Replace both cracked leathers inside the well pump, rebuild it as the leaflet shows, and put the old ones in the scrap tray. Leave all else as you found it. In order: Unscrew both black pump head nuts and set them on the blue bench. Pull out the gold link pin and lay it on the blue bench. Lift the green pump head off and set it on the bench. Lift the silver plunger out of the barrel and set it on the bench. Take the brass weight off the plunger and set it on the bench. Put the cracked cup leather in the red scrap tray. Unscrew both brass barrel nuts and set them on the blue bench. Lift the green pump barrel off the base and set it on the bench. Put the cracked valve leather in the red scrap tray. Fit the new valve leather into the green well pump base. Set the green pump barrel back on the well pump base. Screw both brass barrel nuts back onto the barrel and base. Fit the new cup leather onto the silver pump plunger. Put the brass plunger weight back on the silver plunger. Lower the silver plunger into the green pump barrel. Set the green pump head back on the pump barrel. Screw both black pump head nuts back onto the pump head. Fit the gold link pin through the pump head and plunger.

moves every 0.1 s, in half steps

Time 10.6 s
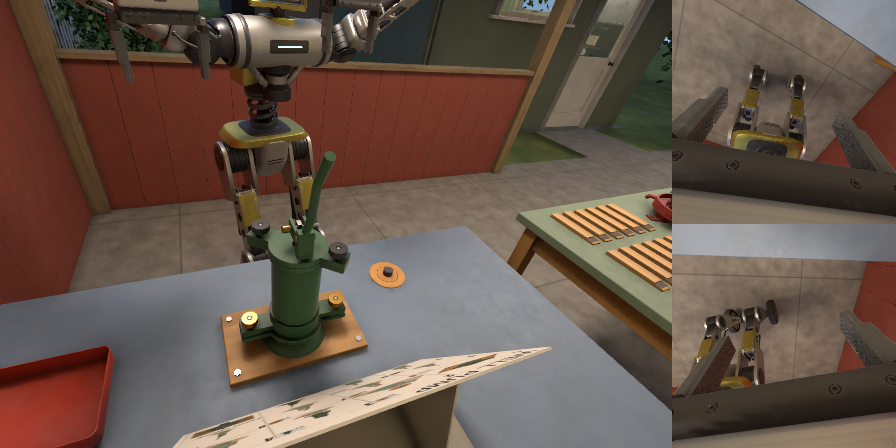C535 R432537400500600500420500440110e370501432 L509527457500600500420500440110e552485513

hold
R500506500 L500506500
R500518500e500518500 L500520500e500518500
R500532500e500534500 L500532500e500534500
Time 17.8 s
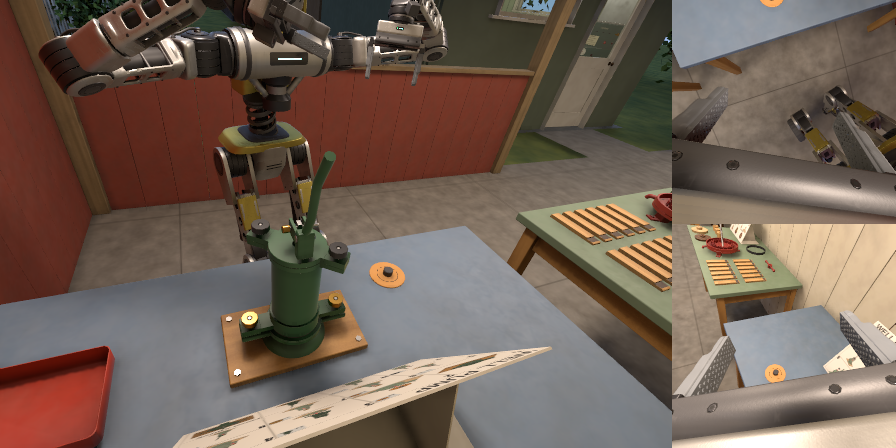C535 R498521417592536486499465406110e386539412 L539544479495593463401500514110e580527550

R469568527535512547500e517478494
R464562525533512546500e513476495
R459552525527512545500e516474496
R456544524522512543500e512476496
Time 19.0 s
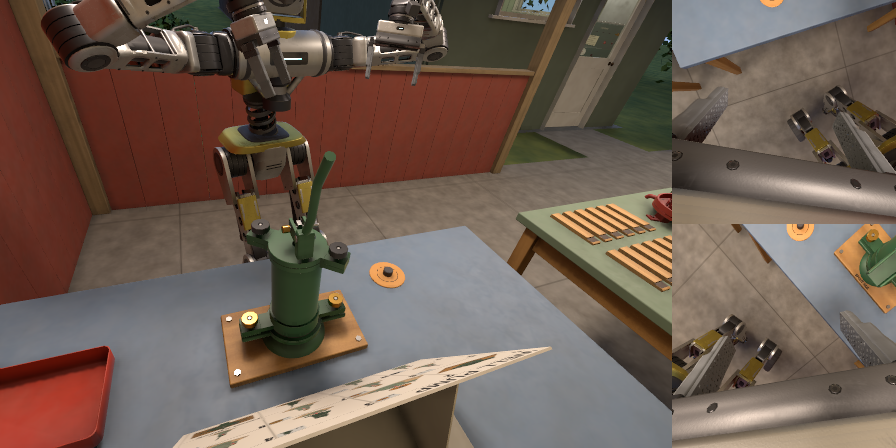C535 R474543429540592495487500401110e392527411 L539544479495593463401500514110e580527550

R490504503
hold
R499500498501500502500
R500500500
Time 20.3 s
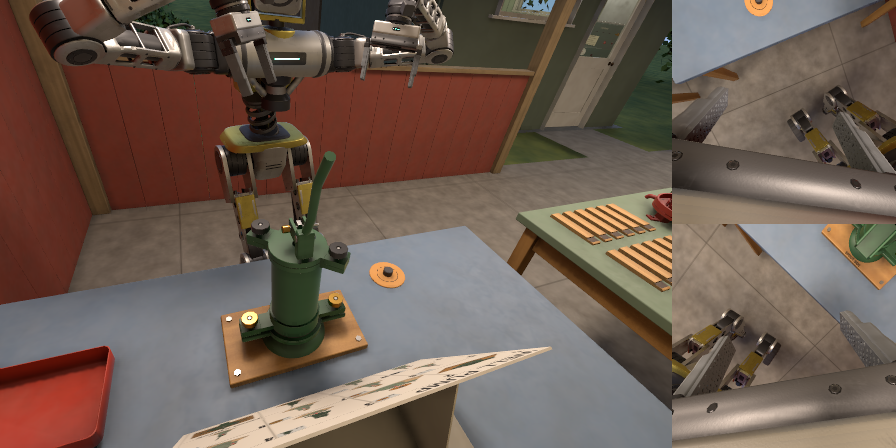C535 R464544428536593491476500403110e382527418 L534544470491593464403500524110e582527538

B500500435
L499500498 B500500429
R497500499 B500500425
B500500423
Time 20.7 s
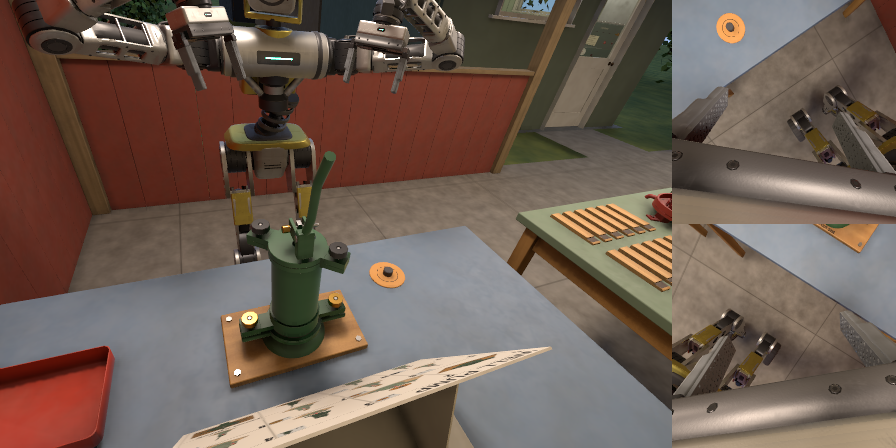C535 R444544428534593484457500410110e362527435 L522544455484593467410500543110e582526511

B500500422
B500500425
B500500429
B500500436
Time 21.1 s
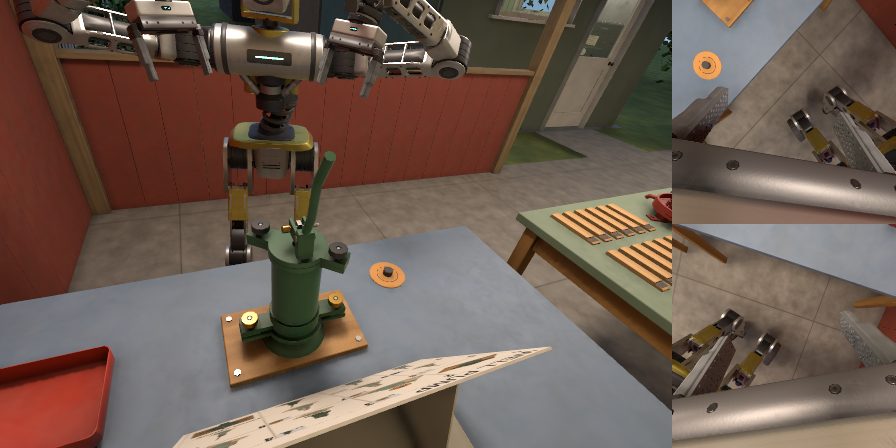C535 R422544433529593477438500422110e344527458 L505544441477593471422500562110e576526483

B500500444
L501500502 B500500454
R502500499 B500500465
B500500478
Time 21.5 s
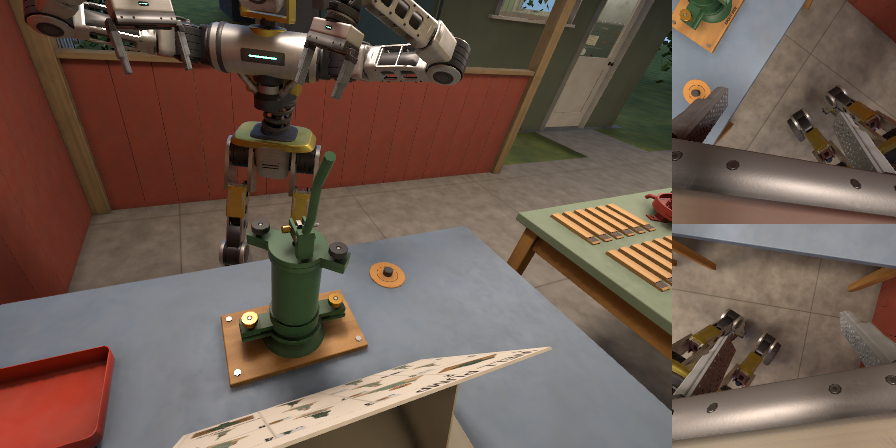C535 R410544438526593473427500432110e336527474 L493544435473593474432500573110e569526466

B500500490
R503500501 L503500501 B506500498
B517500501
B530500501
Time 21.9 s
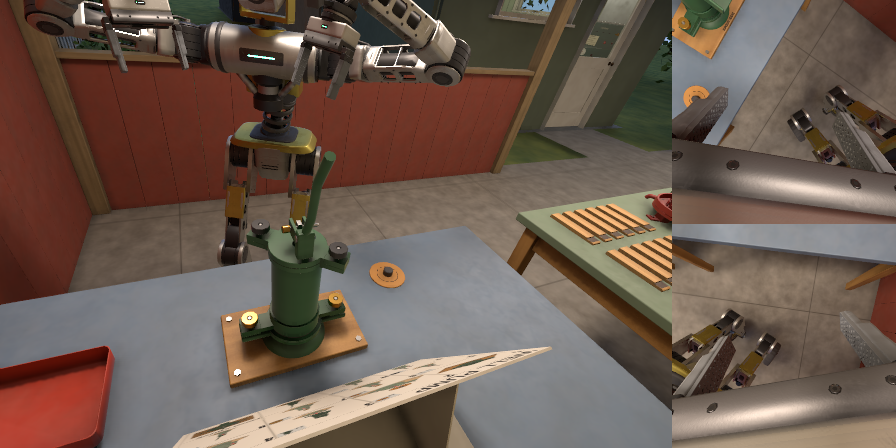C535 R409543437525593472426500433110e335527473 L491543433473593474433501574110e568527461

B542500500
R500502496 B552500500
B559500500
B563500500
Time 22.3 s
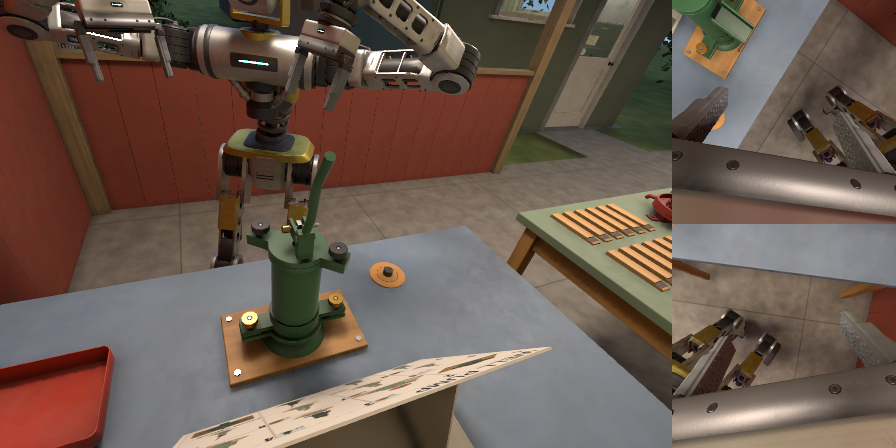C535 R408544415525593472426500433110e334527452 L490544411473593475433500574110e567527441

B564500500
B563500500
B558500500
B551500500
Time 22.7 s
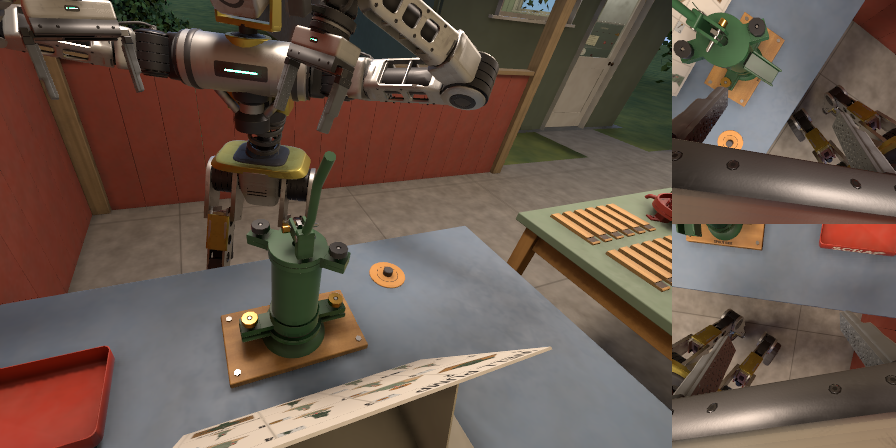C535 R407544388525593473426500433110e333527425 L489544384473593475433500574110e566527414

B541500500
B530500500
B518500500
B506500502
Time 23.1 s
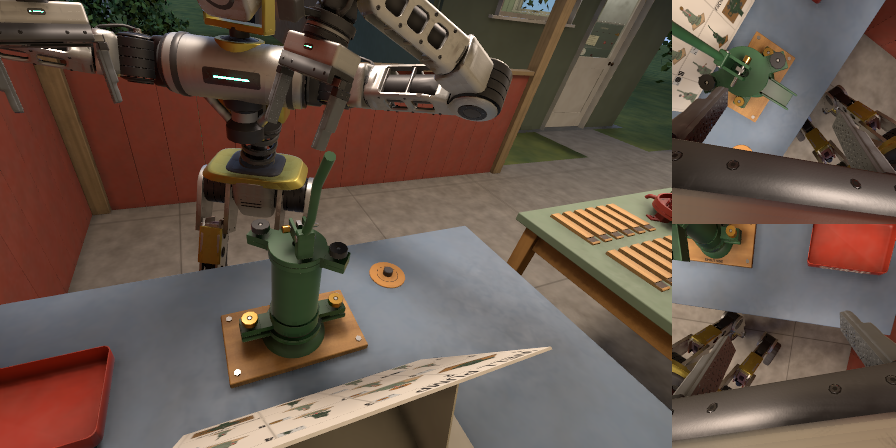C535 R406544374525593473426500433110e332527411 L488544370473593475433500574110e565527400

B500500512
B499500527
B500500542
R503500496 B500500555
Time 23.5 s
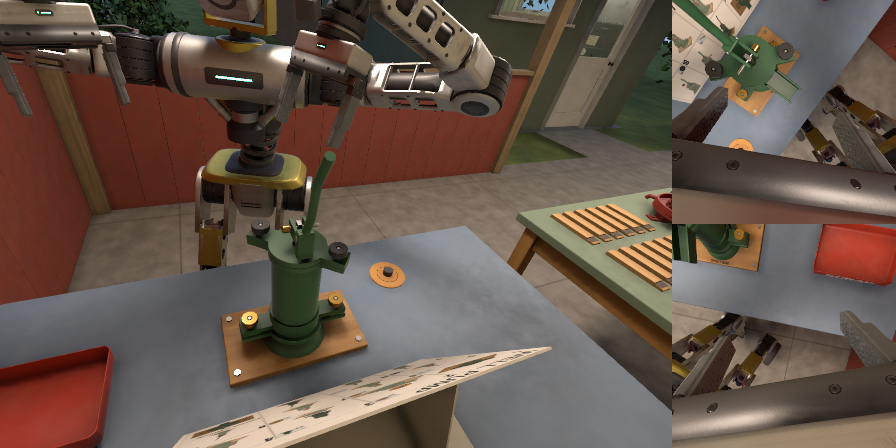C535 R412544371527593474431500428110e336527403 L494544373475593473428500569110e569527408

L503500501 B500500565
B500500570
B501500571
B501500568
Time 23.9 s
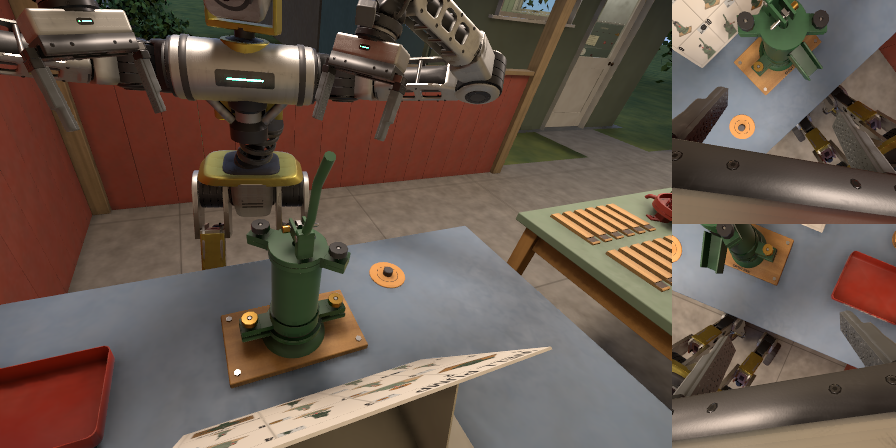C535 R431544365532593480447500415110e350527381 L511544384480593468415500553110e577527433

R500500500 B500500561
B500500551
B500500538
B500500522
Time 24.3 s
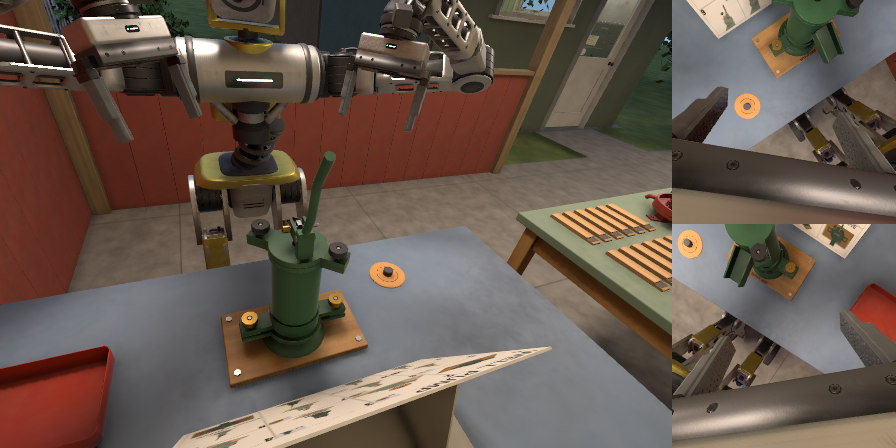C535 R446544363534593485461500408110e363527366 L522544394486593466408500539110e579527453

R497500499 L499500498
L497500499
hold
hold
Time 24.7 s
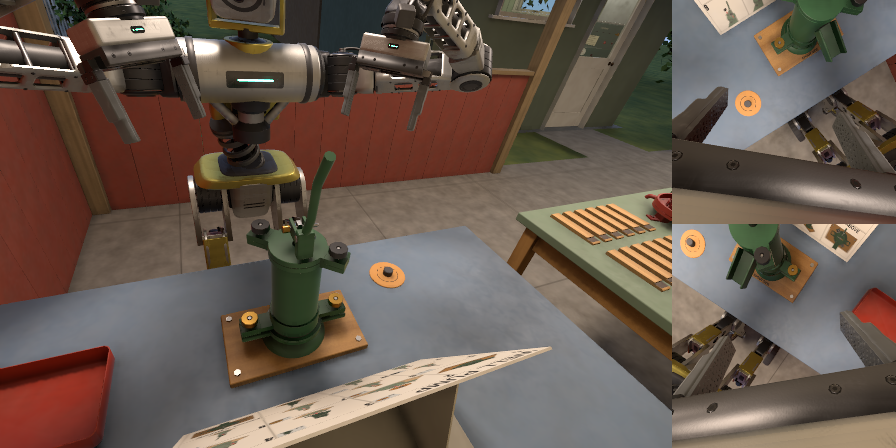C535 R446544363535593486462500408110e364527365 L522544395486593466408500538110e579527454

hold
R509506500500510500460 L497504490500510500460
R521516498500522500460 L494510476500524500460
R540530495500538500460 L491522455500546500460
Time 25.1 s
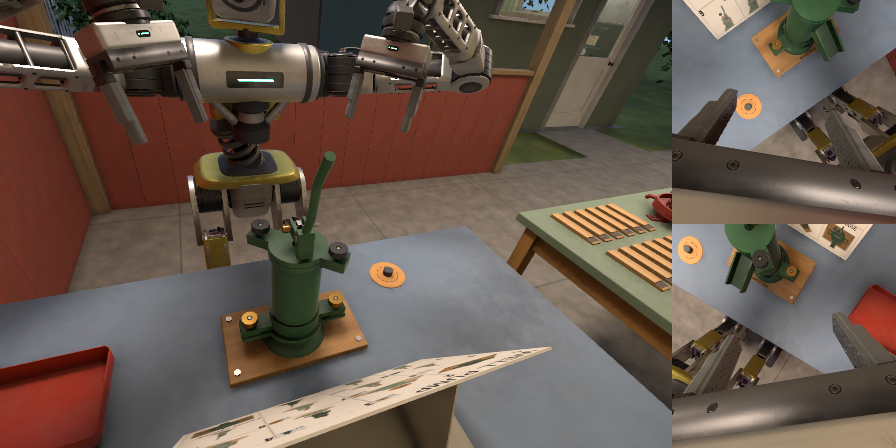C535 R448545363533593483455500411080e366526364 L522545393483593467411500546077e579528453

R555540492500554500460 L487530439500564500463
R565548491500566500500 L485534431500574500500
R568552492500572500500 L484534429500578500500
R569552494499574498500 L483534428498578501500
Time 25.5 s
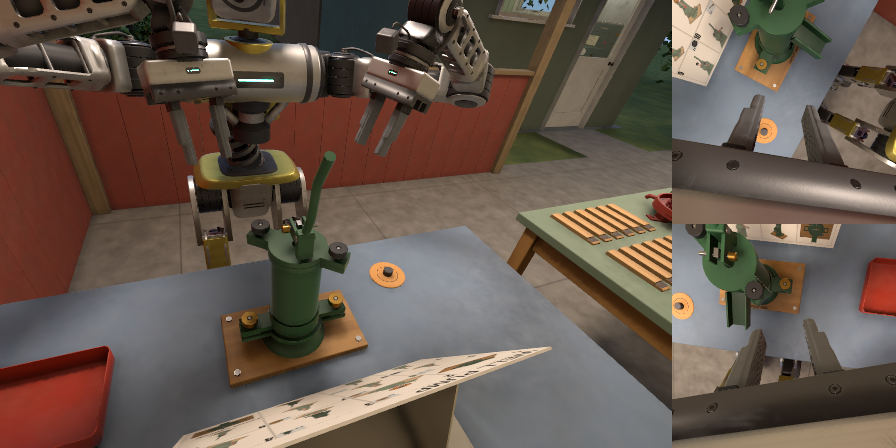C535 R461555361522593471420500440040e383523357 L519551379469593480445500584040e576533440

R567552495499572498500 L485536427498580501500e464518424
R563548495500568500500 L488536428499580498500e452508419
R552542496500562500500e592494496 L489536429499580498500
R538536496499544498500e563500500 L489536429498580501500
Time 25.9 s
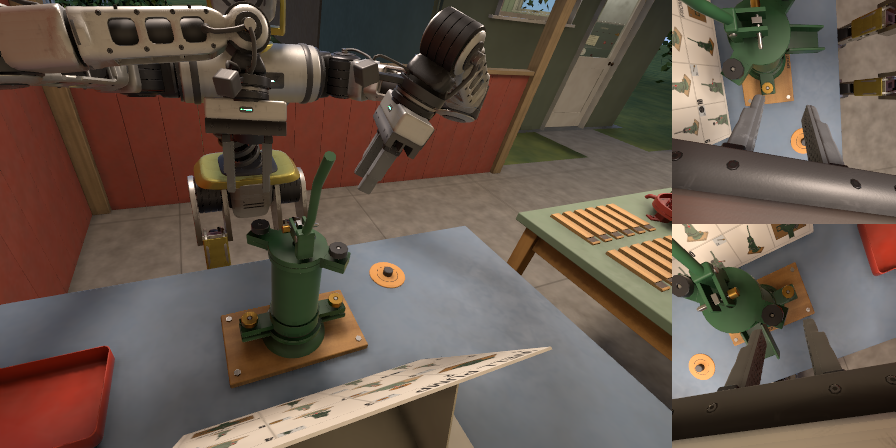C535 R475565360505593463401499486040e405521354 L516559363463593501501499600040e566536422

R524530494499528498500 L489534429498578501500e423486420
R512528492 L491534433499576498500e411476422
R507524492 L493528438496570497500
R502516495 L492526454497556499500
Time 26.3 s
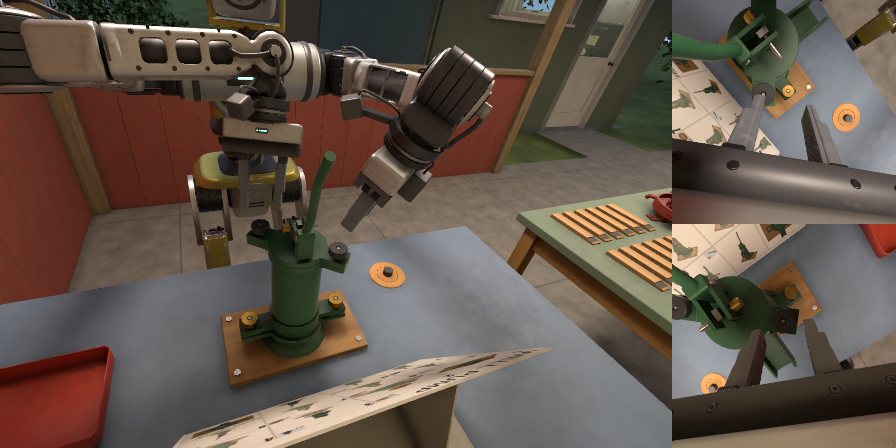C535 R478571359500593463400500498040e411522354 L514566349468592521554500584040e547534406

R502506499500500500500 L492522471499538498500
L490522485499520498500
L487522493
L492516497
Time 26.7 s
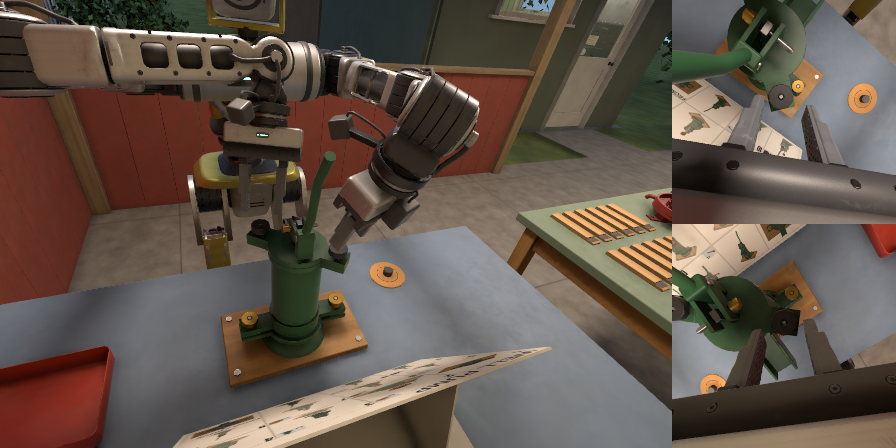C535 R478572359500593463400500498040e411523353 L512571345472593526568500573040e538534401

L496506500
hold
hold
R499512494 L496512502
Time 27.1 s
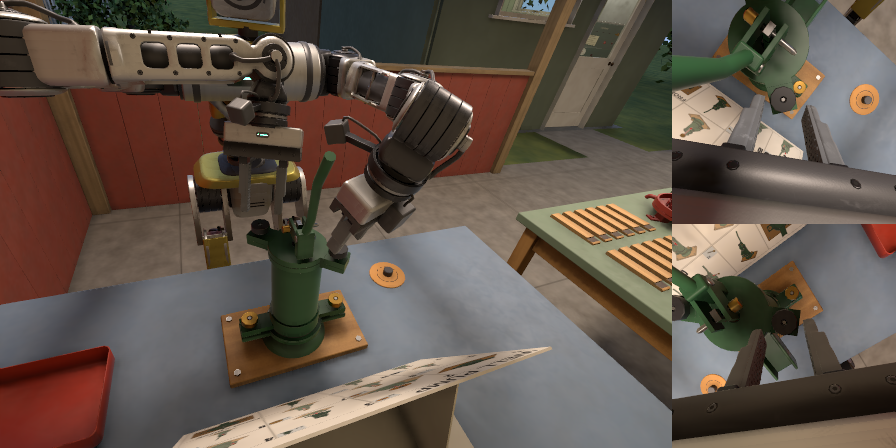C535 R478572359500593463400500498040e411523353 L511572345473593526568500573040e538535401

R498526487 L492526506
R499532485 L491532509
R500528487 L492528506
R501518493 L496516505
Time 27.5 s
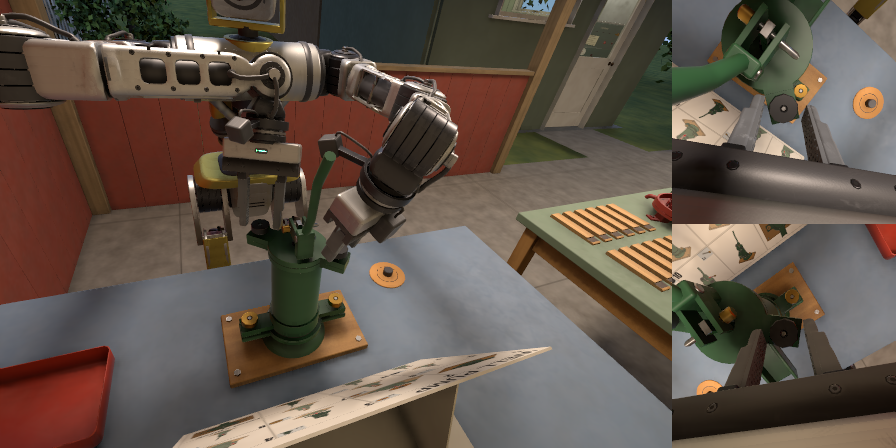C535 R478578356500593463400500498040e410526353 L509578346473593526568500573040e541539402

R499506498
L500502500
R500500500500500500460 L500500500500500500460
hold
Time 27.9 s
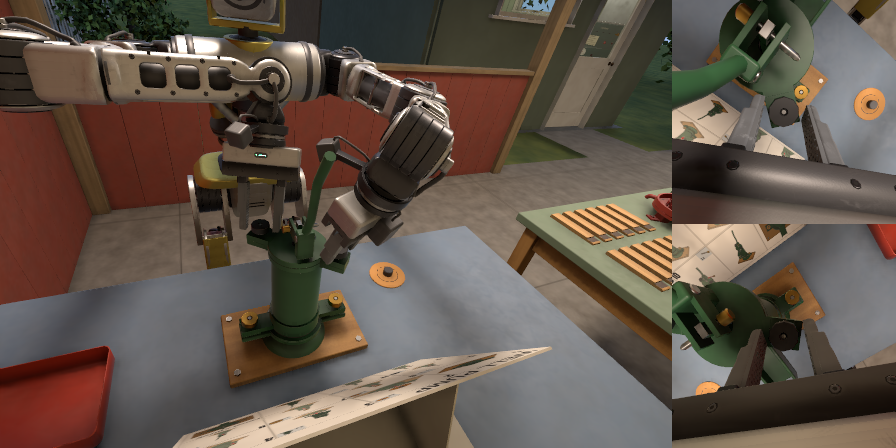C535 R478579356500593463400500498028e410527353 L509579347473593526568500573028e541539402

R500500500
hold
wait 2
R500500500500472500500 L500500500500472500500
R502500499500440500500 L499500498500440500500e548508527
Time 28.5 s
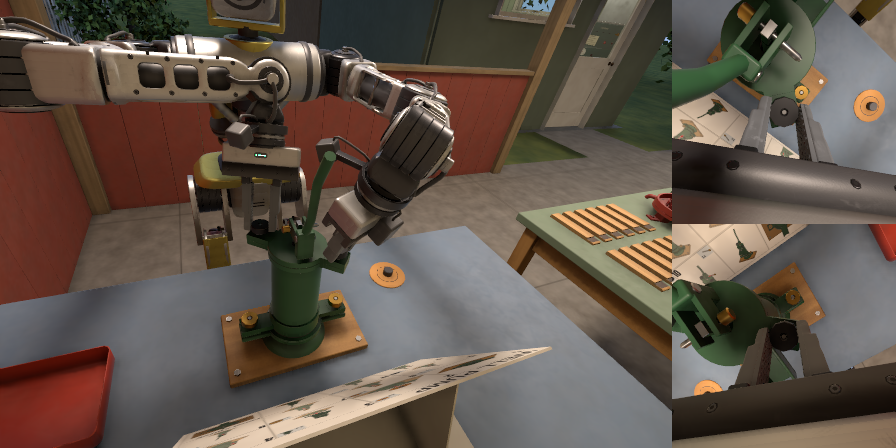C535 R478579356503593463400500491027e408527352 L509579347471593523563500578027e543540403

R503500501500412500500 L499500498500412500500
R503500501500398500500 L499500498500398500500
R503500501500392500500 L498500496500392500500e567506551
R501500502500392500500e435520509 L500500496500392500500
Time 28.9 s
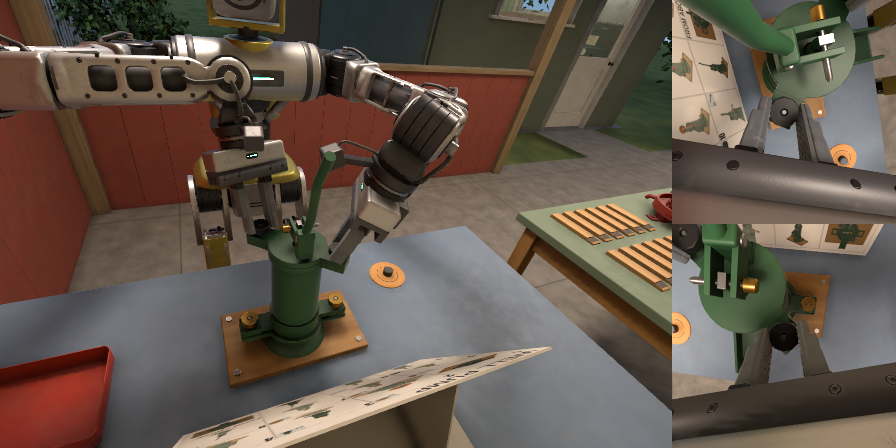C535 R479579356527593474430500428027e394531353 L509579346463593499497500600027e556542412

R501500502500394500500 L500500496500394500500
R502500504500396500500 L501500497500396500500
R502500504500396500500 L503500496500396500500
R499500503500396500500 L503500496500396500500
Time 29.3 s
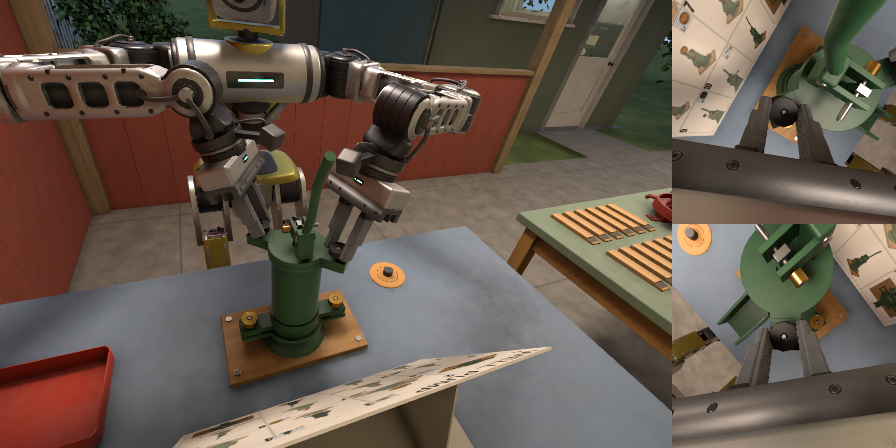C535 R479579356537593500500500400027e387536354 L509579346474593473428500569027e563540419

R499500503500396500500 L503500496500396500500
R499500503500396500500 L503500496500396500500
R499500503500402500500e543508492 L504500498500402500500
R498500501500424500500 L504500498500424500500
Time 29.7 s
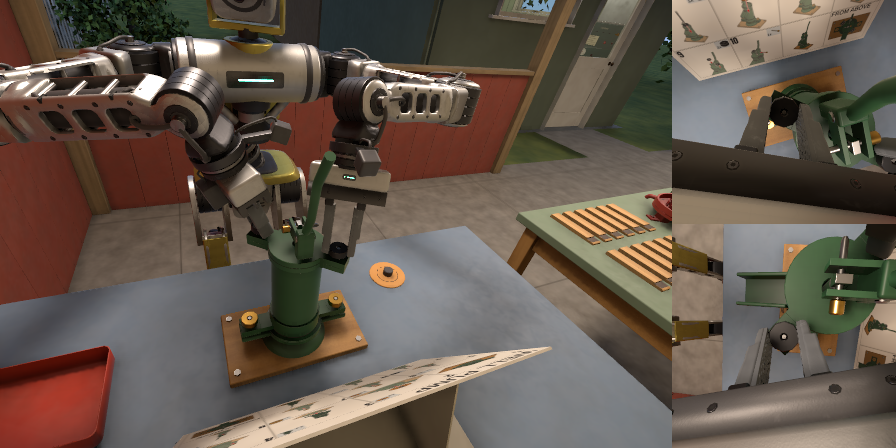C535 R479579357530593523562500421027e393540352 L510579346496593463401500510027e561536417

R498500501500452500500 L502500499499452498500
R498500501500478500500 L502500499499476498500
R500500500500492500500
hold
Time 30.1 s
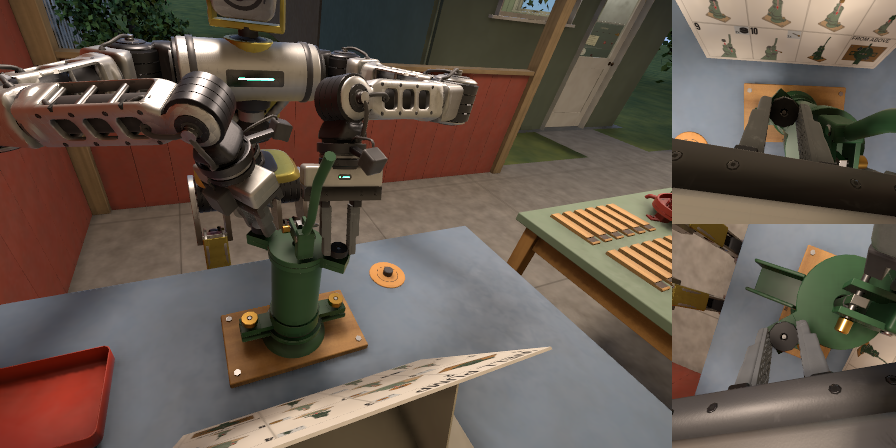C535 R479579357521593531583500444027e397540352 L510579346508593463402500479027e558535414

hold
R500500500500502500511 L502500499500500500511
hold
R500500500500500500500
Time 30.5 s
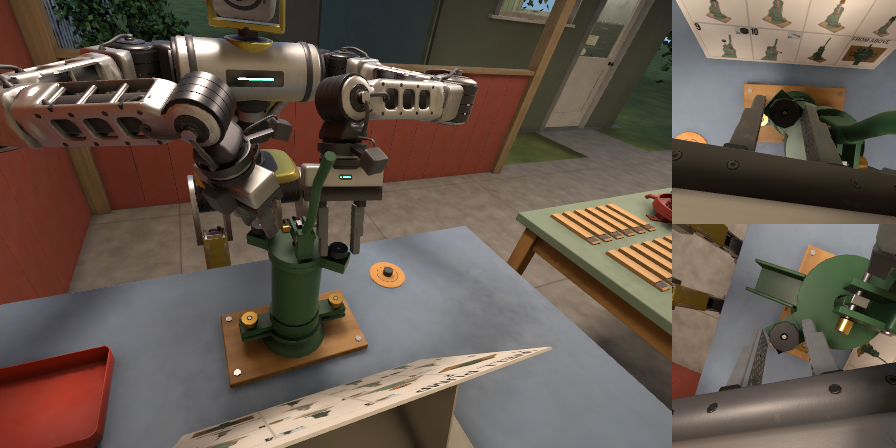C535 R479579357521593531583500444038e397540352 L510579345508593463402500479038e558535414

hold
R500500500500514500500 L498500501500514500500
R502500499500556500500 L497500499500556500500
R501500497500594500500e453486508 L497500499500594500500
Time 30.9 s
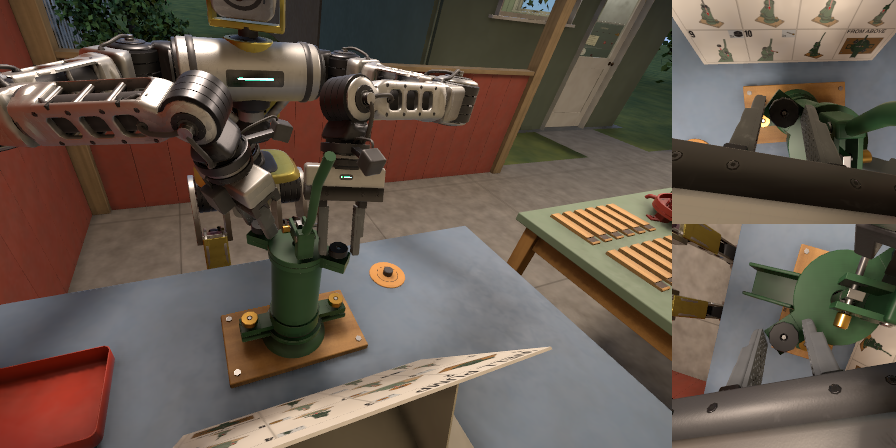C535 R479579357526593527572500430038e394540352 L510579345501593463400500496038e560536416

R501500497500608500500 L498500501500608500500
R501500497500610500500 L496500502500610500500e515516517
R501500497502608499500 L496500502500608500500
R499500498502604499500 L498500501500606500500
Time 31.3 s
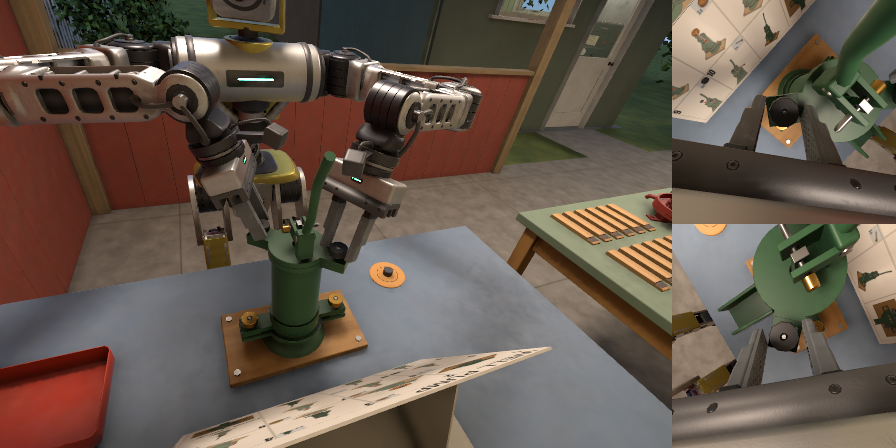C535 R479579356538593500501499400038e387535354 L509579346474593473427500569038e563540419

R498500496502604499500 L498500501499604498500
R501500497500604500500e540470495 L499500503497604499500
R499500498501608502500 L499500503500608500500
R497500499502614499500 L499500503500612500500
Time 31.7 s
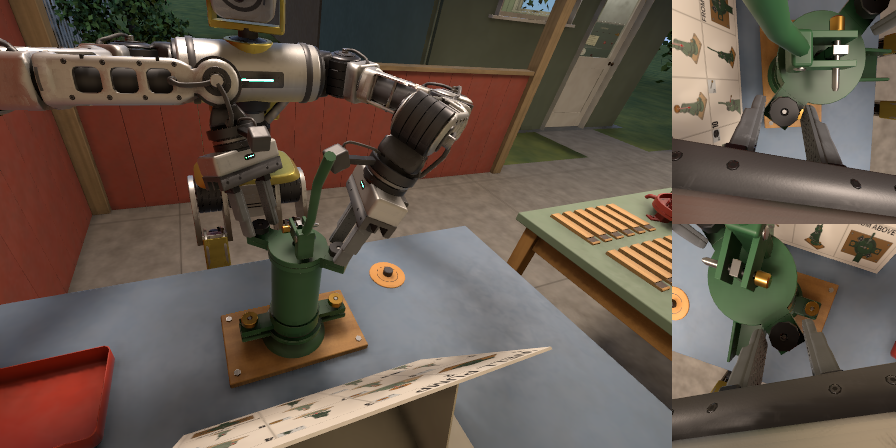C535 R479579356527593474431499428038e394530353 L509579346463593499496500600038e556542412

R496500497502614499500e575476498 L499500503500612500500e430482450
R497500499500606500500 L501502502497606499500
R498498501500580500462 L501500502497582499462
R498500501500540500500 L501500502500542500500
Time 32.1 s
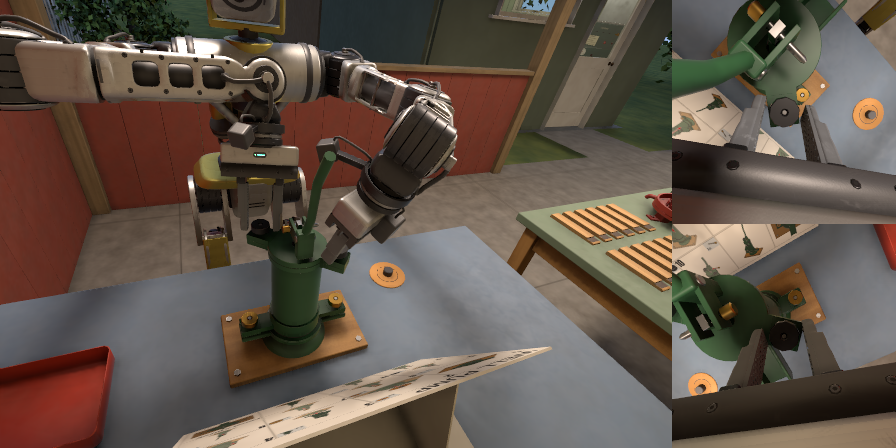C535 R478579356502593463400500493033e409526353 L509579347471593524565500576028e542539402

R499500498500512500500
hold
R500500500500486500500 L500500500499486498500
R500500500500458500500 L499500498499458498500
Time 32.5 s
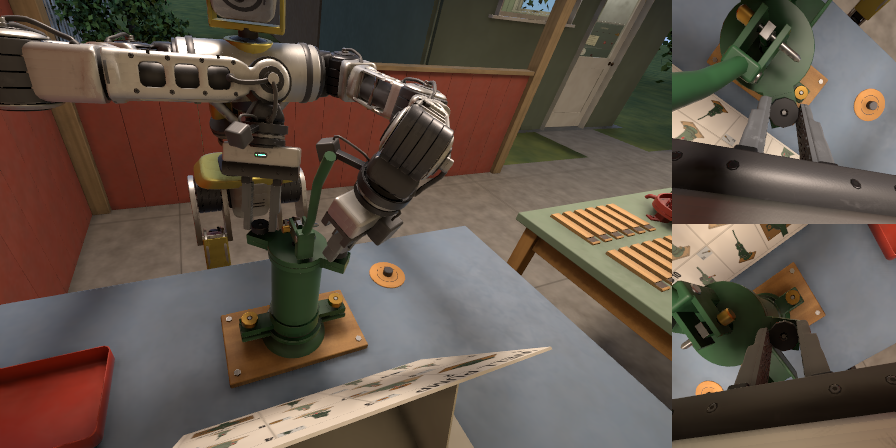C535 R478579356502593463400500495027e409526353 L509579347472593525566500575027e542539402

R502500499500430500500e450504499 L499500498500430500500e554508531
R503500501500408500500 L501500497500408500500
R503500501500396500500 L501500497500396500500
R503500501500392500500 L500500496498392501500
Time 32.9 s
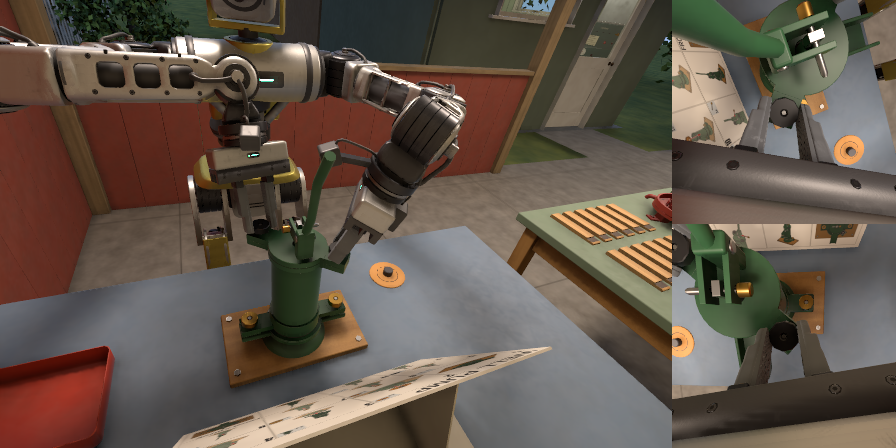C535 R479579356523593471422500437027e396529353 L509579346464593503509500600027e554541410

R501500502500392500500 L501500497499392503500e553498547
R501500502500394500500 L503500496499394503500
R501500502500396500500e475520504 L503500496499396503500
R501500502500396500500 L503500496500396500500
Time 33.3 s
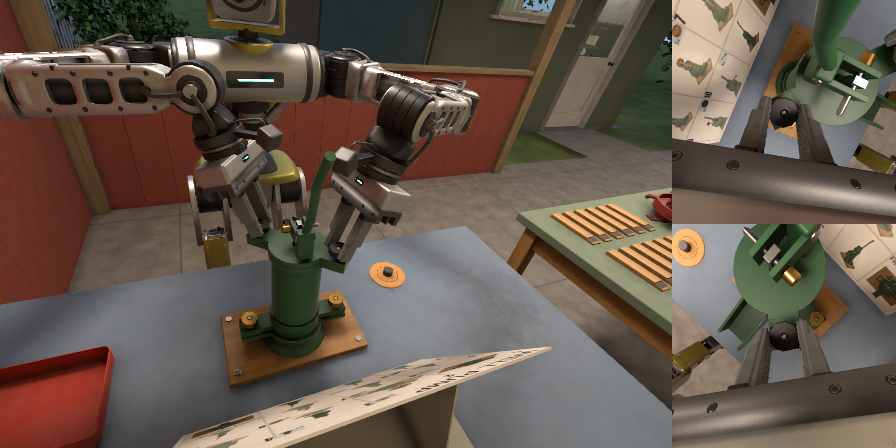C535 R479579356537593496489500401027e387535354 L509579346472593476436500577027e563540419

R499500503499396498500 L504500498500396500500
R499500503499396498500 L504500498498396501500
R499500503500396500500e538512492 L504500498498396501500e482474482
R499500503500412500500 L504500498500410500500
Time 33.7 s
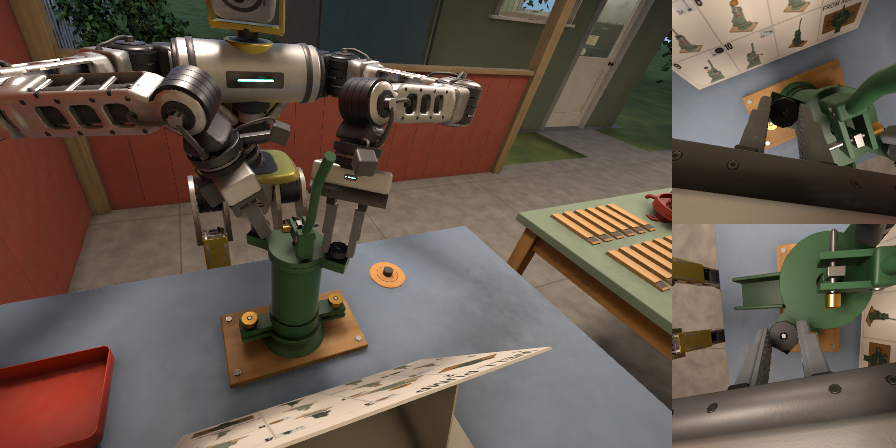C535 R479579357529593523561500421027e392539352 L510579345496593463401500511027e562536417

R499500503499436498511 L502500499500434500511
R499500503499462498500 L502500499500462500500
hold
R502500499500526500500 L498500501500526500500
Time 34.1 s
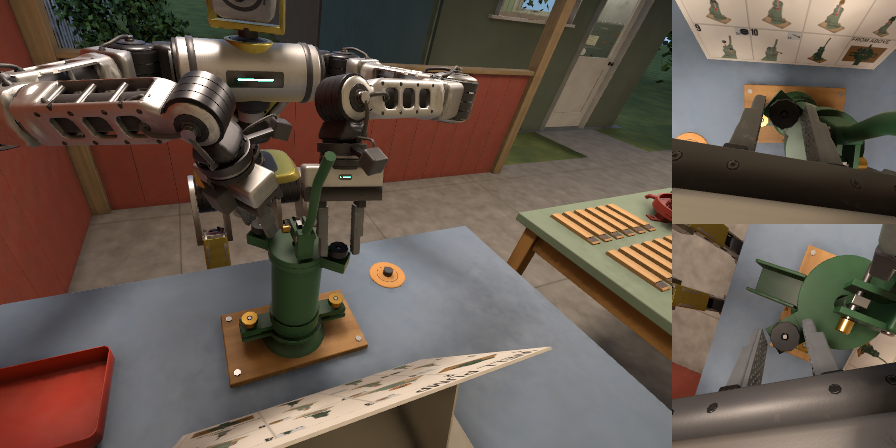C535 R479578357521593531583500444038e397540352 L510579345508593463402500479038e558534414

R503500496500574500500e461488507 L496500502500574500500
R501500497500604500500 L498500501500604500500
R501500497500610500500 L498500501500610500500e523520524
R501500497500608500500 L498500501500608500500
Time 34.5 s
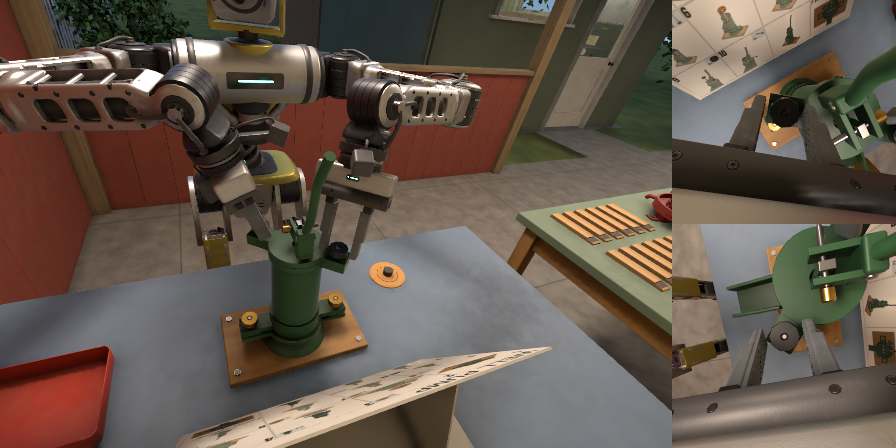C535 R479579357536593511532499405038e388537353 L509579345484593466410500543038e563538419

R501500497500606500500 L498500501500606500500
R501500497502604499500 L498500501500606500500
R498500496502604499500 L496500502500604500500
R498500496502606499500 L497500504499604498500e463500463
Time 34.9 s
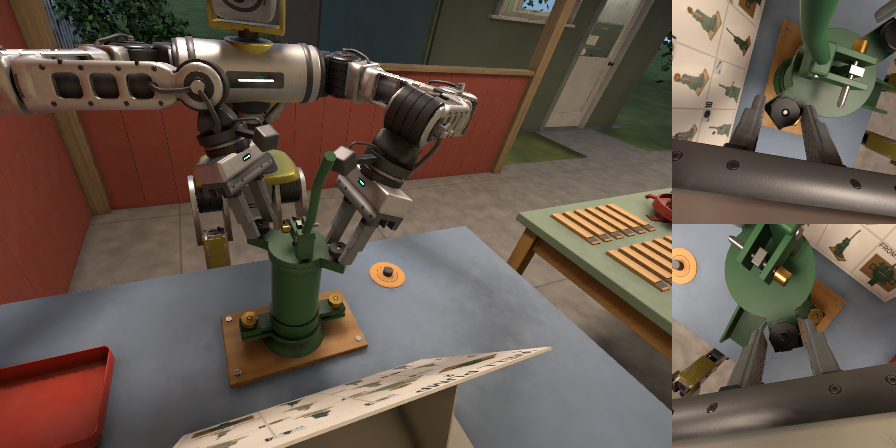C535 R479579356534593484457500410038e389532353 L509578346465593487465500594038e560542416

R499500498500610500500 L500502504499610498500
R497500499500614500500e572466497 L502500504500616500500
R496500497500610500500 L499502503500610500500
R497500499502600499462 L501500502497600499462
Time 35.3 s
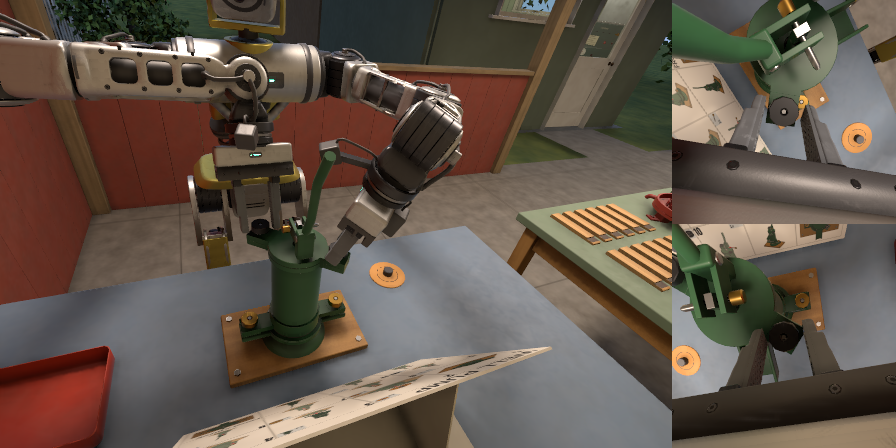C535 R478579355511593464405500469038e404526353 L509579346466593517544500590038e547540405

R498500501502566499500 L501500502497566499500
R498500501500528500500 L500500500500526500500
L500500500
R500500500500498500500
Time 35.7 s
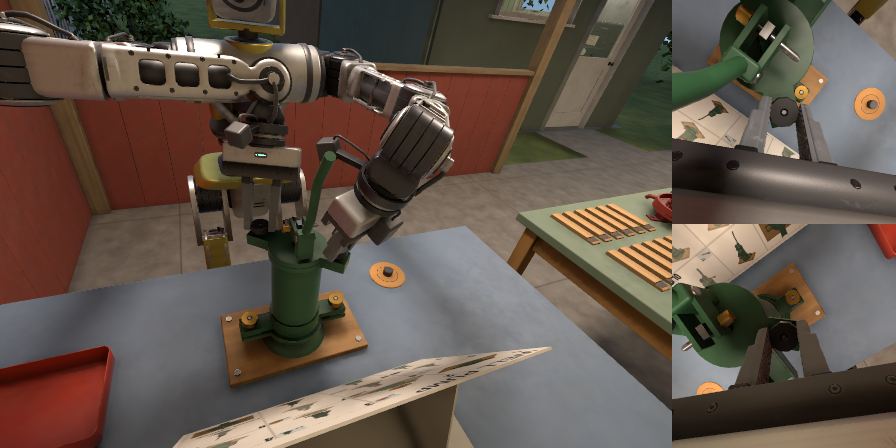C535 R478579356501593463400500499027e410525353 L509579347472593526568500573027e541539402

R500500500500476500500 L500500500500476500500e522496511
R501500502500446500500 L499500498500446500500
R503500501500420500500 L499500498500420500500
R501500502500402500500 L499500498500402500500
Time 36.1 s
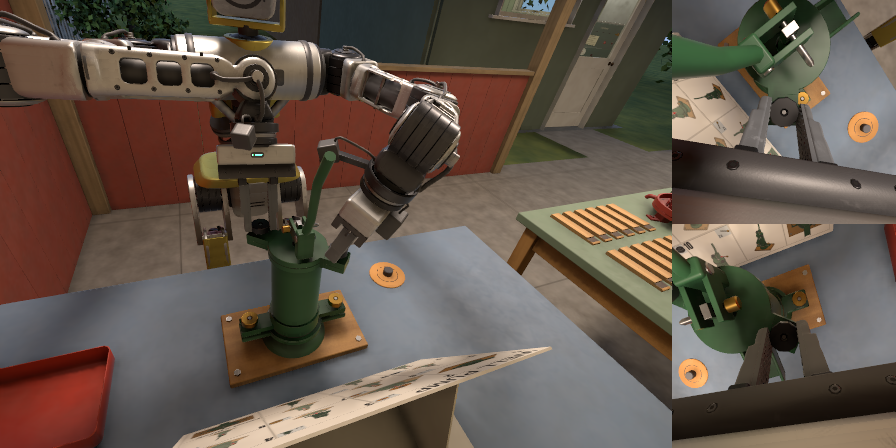C535 R479579356513593465407500465027e403526352 L509579346465593515539500592027e549540406

R501500502500392500500 L500500496500392500500e566508550
R502500504500392500500 L501500497500392500500
R502500504500394500500 L501500497500392500500
R500500504500394500500 L503500496500394500500
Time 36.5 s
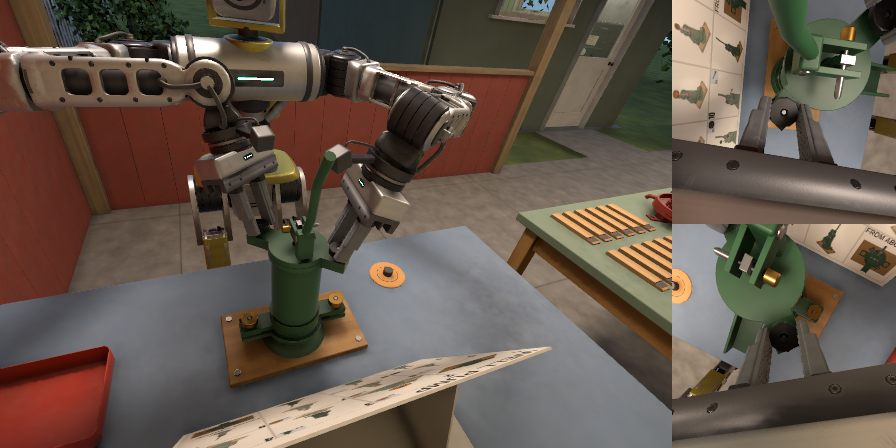C535 R479579356534593485459500409027e389532353 L509579346466593486462500593027e561541416

R499500503500396500500e484516504 L503500496500396500500e521480523
R499500503500396500500 L503500496500398500500
R499500503500396500500 L503500496500396500500
R497500504500396500500 L504500498500396500500
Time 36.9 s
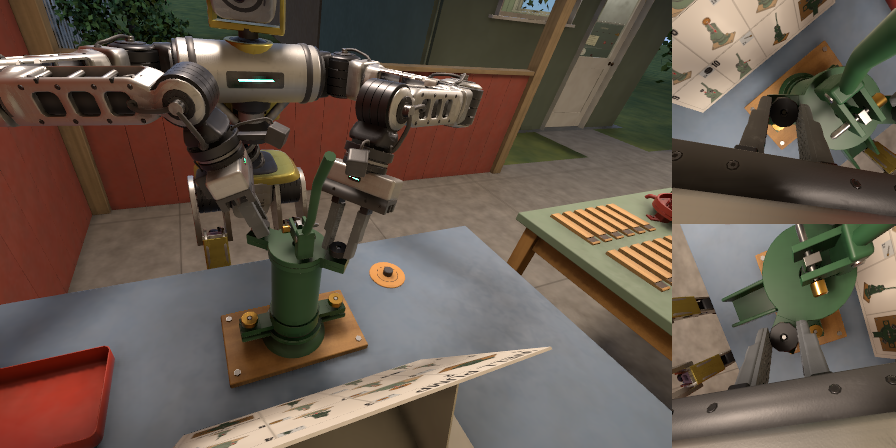C535 R479578357535593513534500406027e388536353 L509578346485593466409500541027e563537419

R496500502500400500500 L504500498498400501500e478476480
R498500501500420500500 L504500498498420501500
R498500501500446500500 L502500499500444500500
R498500501500472500500 L502500499500472500500
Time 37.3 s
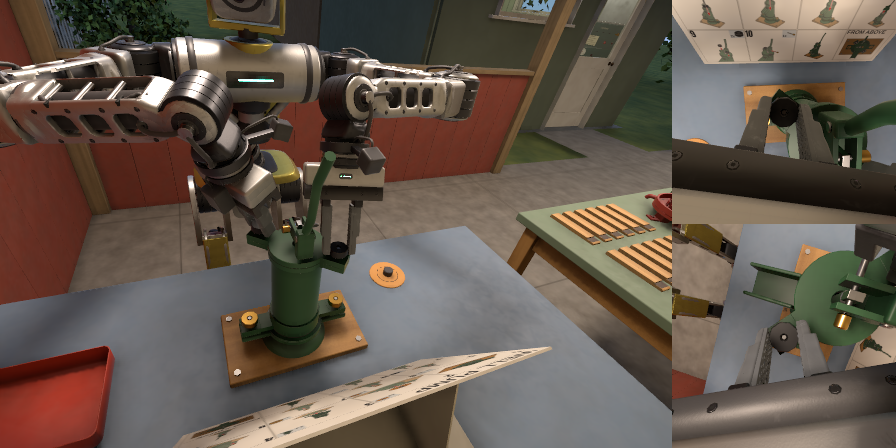C535 R479578357522593530580500441027e396539352 L510578345507593463401500483027e559533415

hold
hold
R500500500500500500511 L502500499500500500511
hold
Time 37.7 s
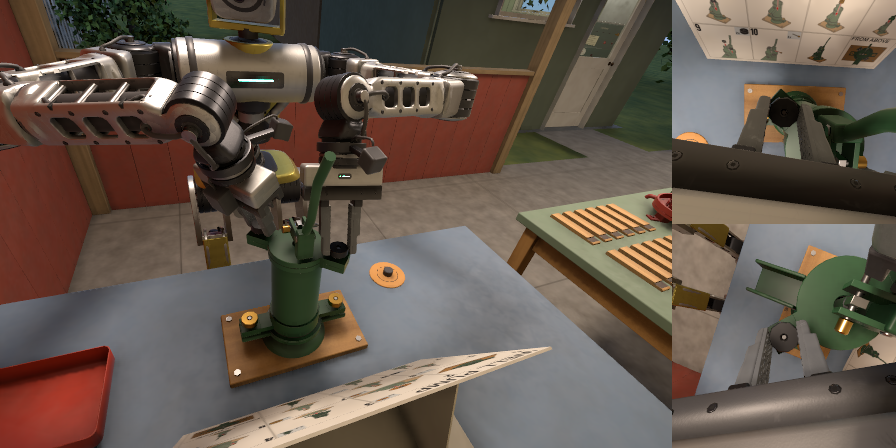C535 R479578357521593531583500444027e397539352 L510578345508593463402500479038e558533414

hold
hold
R500500500500508500500 L498500501500508500500
R501500497498548501500e469488505 L497500499500546500500
